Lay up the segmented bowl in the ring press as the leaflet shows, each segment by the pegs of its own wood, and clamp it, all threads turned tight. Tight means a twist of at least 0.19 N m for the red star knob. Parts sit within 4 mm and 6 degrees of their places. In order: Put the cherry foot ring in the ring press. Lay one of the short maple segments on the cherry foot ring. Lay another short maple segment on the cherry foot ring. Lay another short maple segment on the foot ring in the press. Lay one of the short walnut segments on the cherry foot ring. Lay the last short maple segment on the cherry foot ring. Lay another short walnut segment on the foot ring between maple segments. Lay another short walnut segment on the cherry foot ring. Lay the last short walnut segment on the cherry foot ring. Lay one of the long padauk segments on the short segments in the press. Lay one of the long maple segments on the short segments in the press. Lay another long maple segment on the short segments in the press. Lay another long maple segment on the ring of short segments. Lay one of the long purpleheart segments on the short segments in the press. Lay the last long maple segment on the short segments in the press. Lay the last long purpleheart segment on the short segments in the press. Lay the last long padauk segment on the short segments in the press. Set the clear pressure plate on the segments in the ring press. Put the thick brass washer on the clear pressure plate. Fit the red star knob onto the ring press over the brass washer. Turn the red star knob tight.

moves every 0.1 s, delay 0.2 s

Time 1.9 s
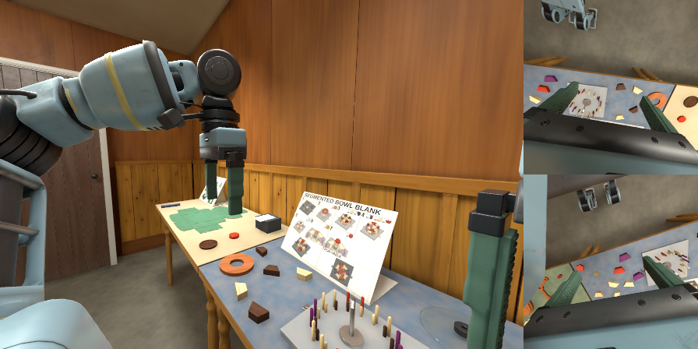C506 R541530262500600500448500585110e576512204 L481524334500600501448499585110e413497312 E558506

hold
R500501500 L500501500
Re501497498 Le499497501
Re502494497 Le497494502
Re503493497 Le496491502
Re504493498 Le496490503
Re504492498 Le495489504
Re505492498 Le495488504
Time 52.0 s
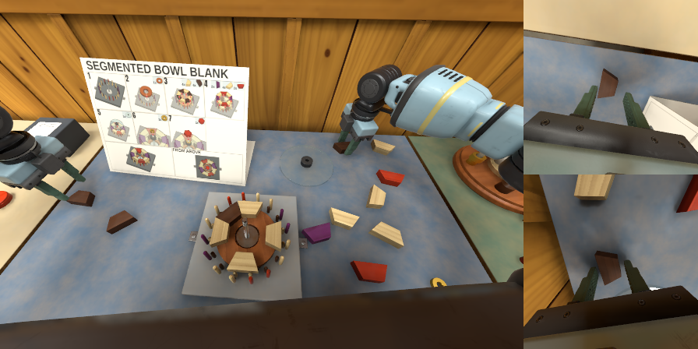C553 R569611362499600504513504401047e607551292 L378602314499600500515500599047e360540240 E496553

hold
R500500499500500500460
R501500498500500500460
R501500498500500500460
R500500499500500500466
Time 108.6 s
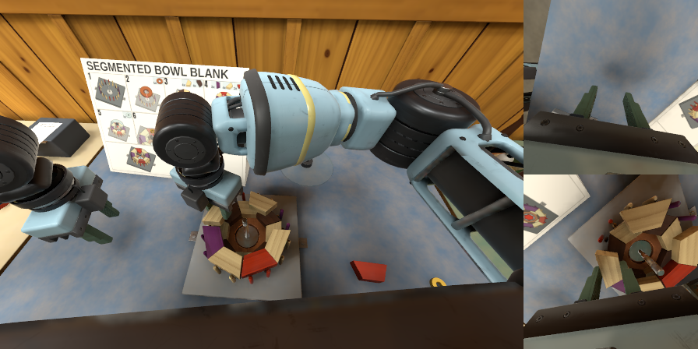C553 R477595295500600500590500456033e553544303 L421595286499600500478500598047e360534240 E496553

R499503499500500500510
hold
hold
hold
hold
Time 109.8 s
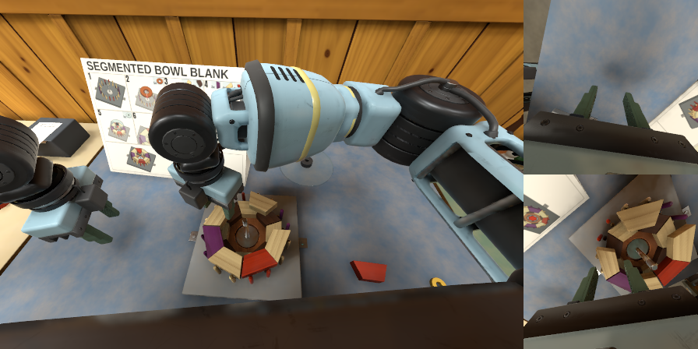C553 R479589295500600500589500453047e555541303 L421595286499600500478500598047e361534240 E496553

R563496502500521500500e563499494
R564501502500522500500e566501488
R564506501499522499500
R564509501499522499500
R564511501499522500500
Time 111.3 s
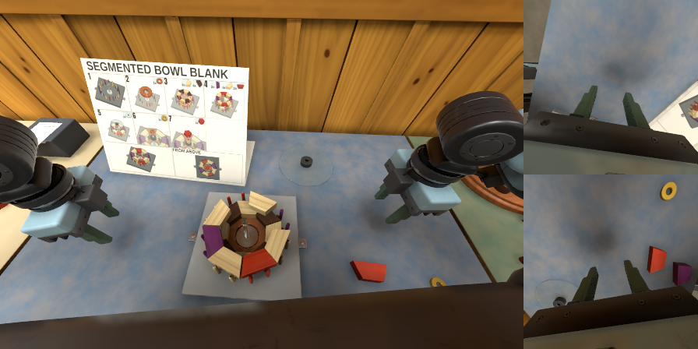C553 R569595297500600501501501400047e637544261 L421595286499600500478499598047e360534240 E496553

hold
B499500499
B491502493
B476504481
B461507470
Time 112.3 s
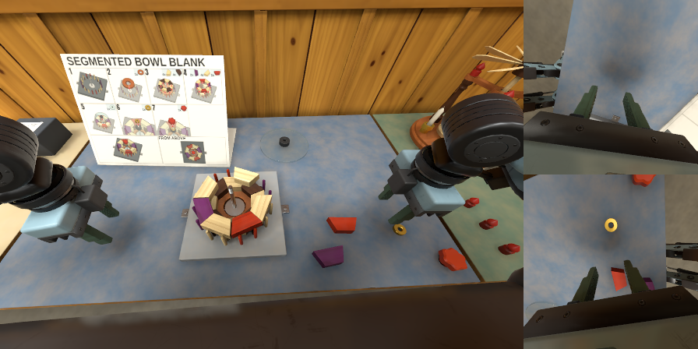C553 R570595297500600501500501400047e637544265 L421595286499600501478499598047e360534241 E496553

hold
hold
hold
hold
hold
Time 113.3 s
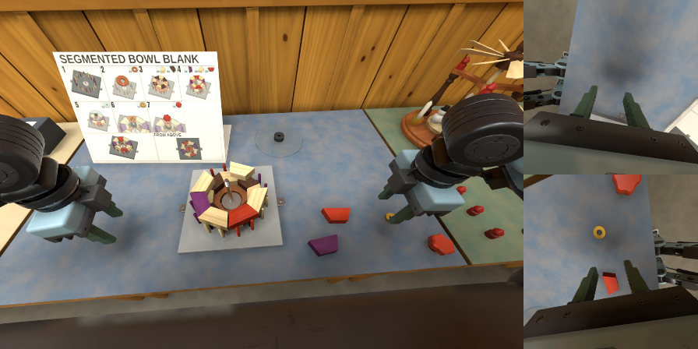C553 R570595297500600501500501400047e638544260 L425595286499600500478500598047e361534241 E496553

L558497498501500497500
L561496497500500497500
L562496497500500496500e542491546
L562496498501500496500e548491543
L562497498501500496500e551493539
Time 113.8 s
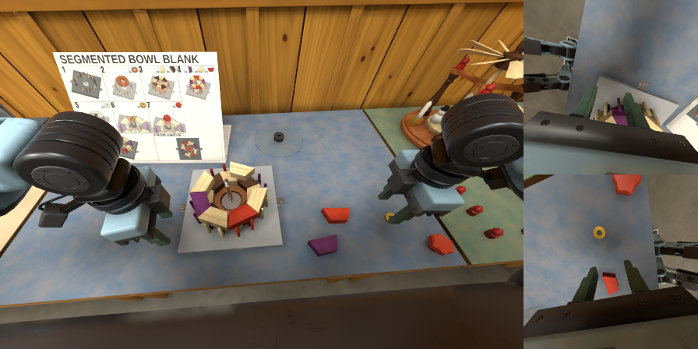C553 R570595297500600501500501400047e638544260 L454593285504600501479500598047e375528264 E496553

L563499498500500496500e553495535
L562501497500500496500
L562502497501500497500
L562504498501500497500
L562507498501500496500e556506516
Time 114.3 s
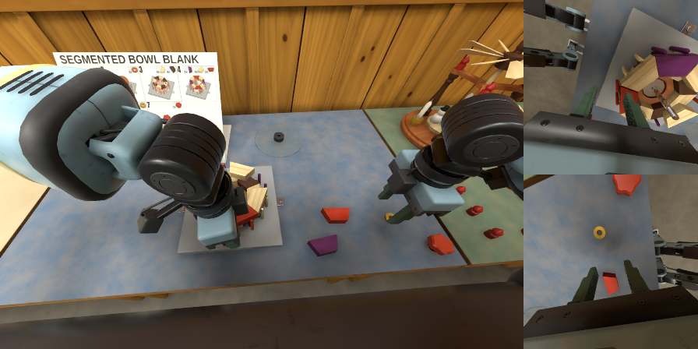C553 R570595297500600501500501400047e638544260 L489593284510599502478500598047e404525285 E496553

L561511498501500496500e555507511
L560514499501500496500e556509507
L555517499501500497500
L549517499501500497500
L537516500
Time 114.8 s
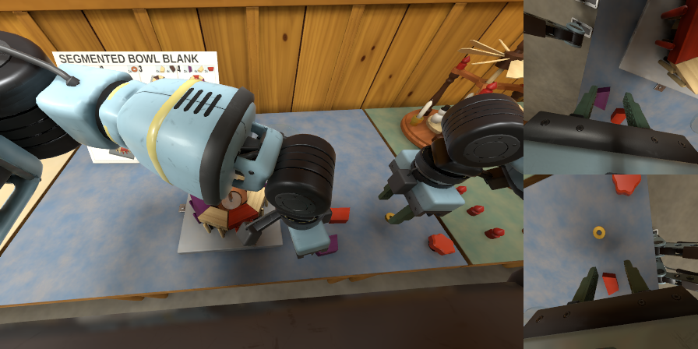C553 R570595297500600501500501400047e638544260 L522598282516599504478500598047e436528293 E496553

L523512501501500498500
L511506501
L503502501
hold
hold
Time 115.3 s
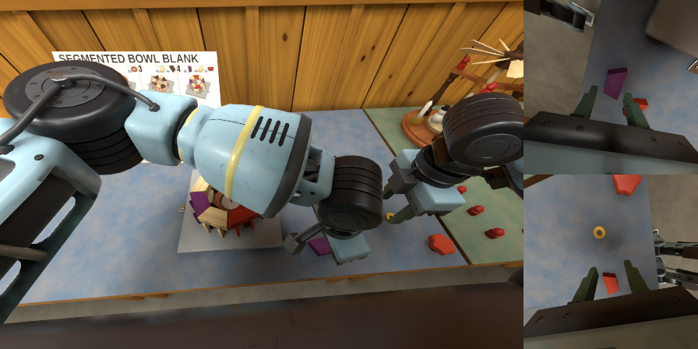C553 R570595297500600501500501400047e638544260 L537604282519598504479500598047e452535293 E496553

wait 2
L498509501
L497518502
L497519502
L499514501
L500508500
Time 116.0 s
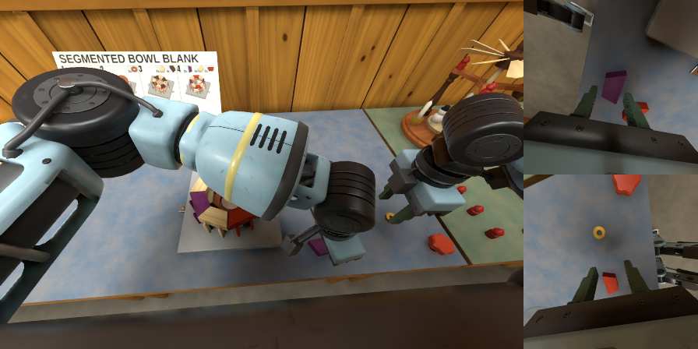C553 R570595297500600501500501400047e638544260 L536608282519598505479500598047e452537293 E496553

L500502500
hold
L500500500500500500460
L500500500500500500460
L500500500500500500461e500497500
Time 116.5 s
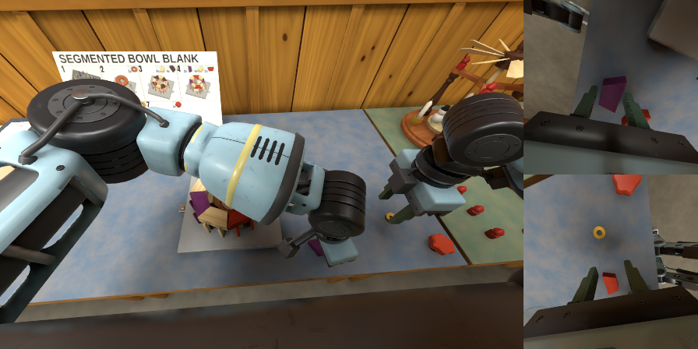C553 R570595297500600501500501400047e638544260 L536612283519598505479500598047e452540293 E496553

Le500497500
L500500500
hold
hold
L500492500
L498484501500501500500
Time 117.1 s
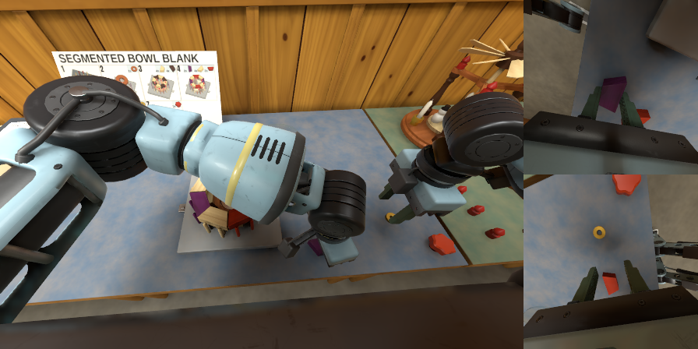C553 R570594297500600501500501400047e638544260 L536612283519598505479500598033e452539293 E496553

L492480508500507500500
L485479515500515500500
L476477524500524500500
L469476530500530500500e464491501
L465476533500534500500
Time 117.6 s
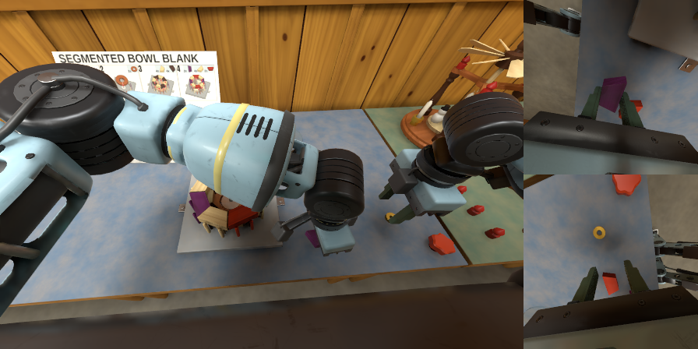C553 R570594297500600501500501400047e638544260 L532603286519598502490500599033e447535294 E496553

L464479534500535500500
L463483535500536500500
L462486535500537500500
L463491534500536500500e484503498
L465497533501534500500e488502498
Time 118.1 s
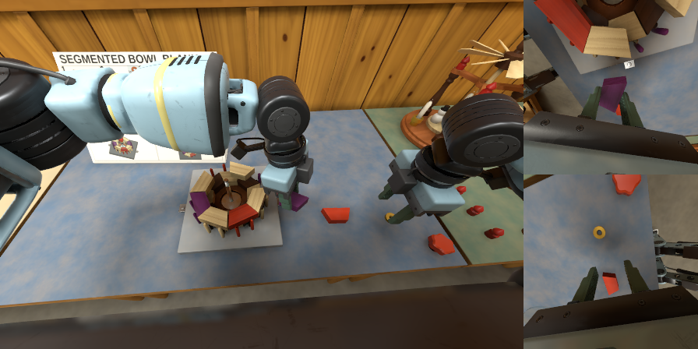C553 R570595297500600501500501400047e638544260 L514592304517598490550500586033e429534294 E496553

L472502526501527500500e493503499
L481504518500519500500e498503500
L491504509500510500500
L497502503
L500501500501501500500
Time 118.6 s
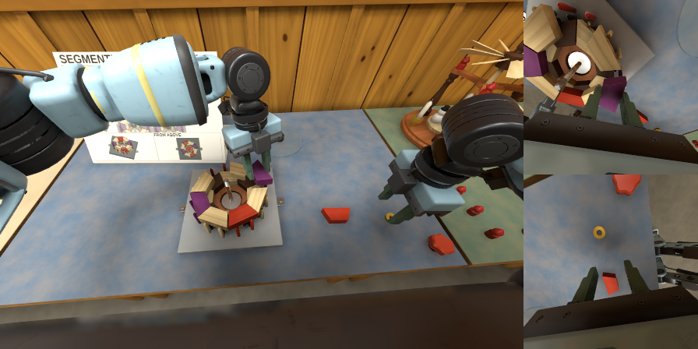C553 R570595297500600501500501400047e638544260 L497590319509598482588500548033e424536293 E496553

hold
hold
L501502499
L501504498
L501507498
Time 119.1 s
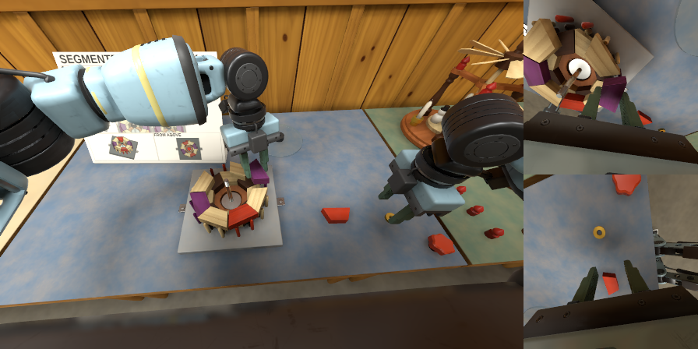C553 R570595297500600501500501400047e638544260 L496591319509598483589500545033e423537293 E496553

L500507499
L497505498
L495502497
L496502498
L498503499
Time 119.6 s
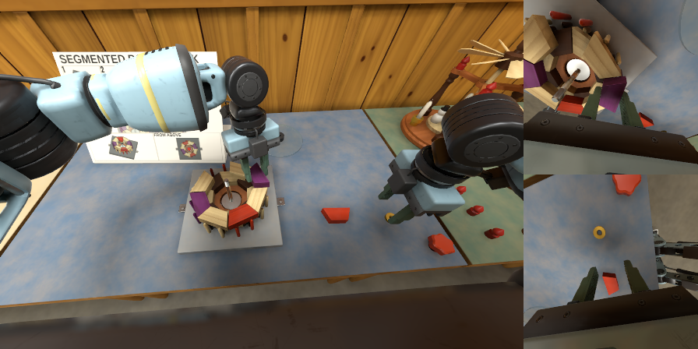C553 R570595297500600501500501400047e638544260 L496594318509598483590500545033e423538293 E496553

L500506500
L500509500
L500509500
L500507500
hold
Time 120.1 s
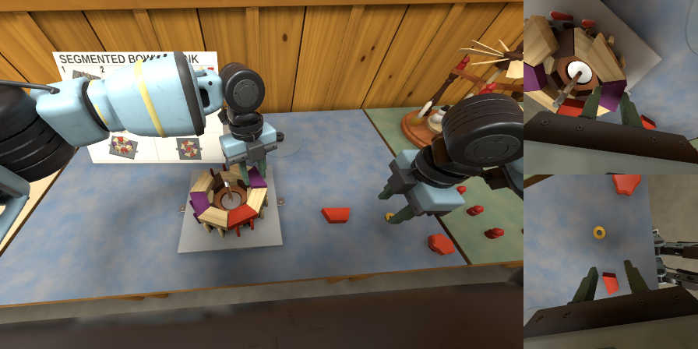C553 R570595297500600501500501400047e638544260 L495596318509598483589500545033e421540293 E496553

hold
L500500500500500500510
hold
hold
hold
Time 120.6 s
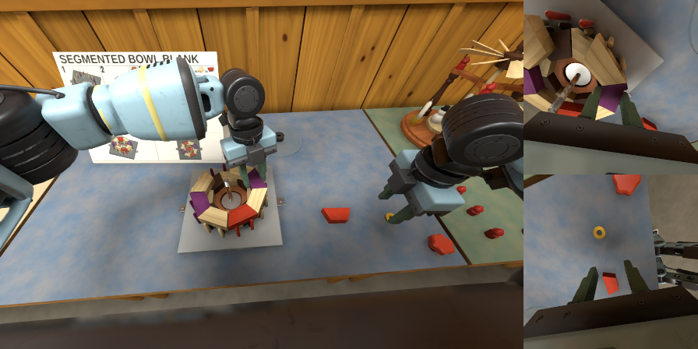C553 R570595297500600501500501400047e638544260 L495598318509598483589500545041e422541293 E496553

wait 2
R488503503 L500488500
R475507505 L498475500
R463515508500499500500 L488468499501500500500e490479497
R458520509 L476469496502500501500
R464519507500499500500 L458477493503500501500
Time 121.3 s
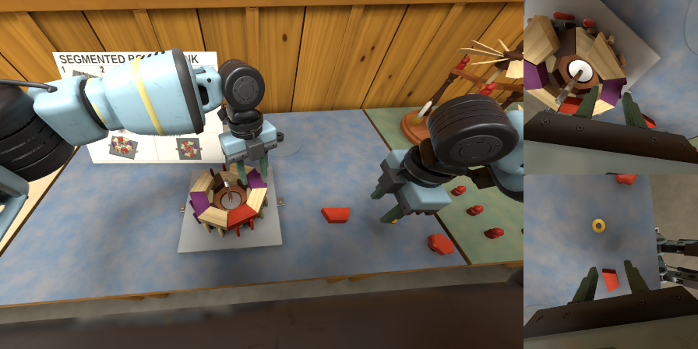C553 R564596298500600501500501400047e634545265 L494593318509598483589500545043e421539293 E496553

R475514505 L444489490503500502500
R487507503 L438498489504500502500e446498476
L437504489504500502500e445499470
L437508488503500502500e449502467
L438511489504500502500e453506464
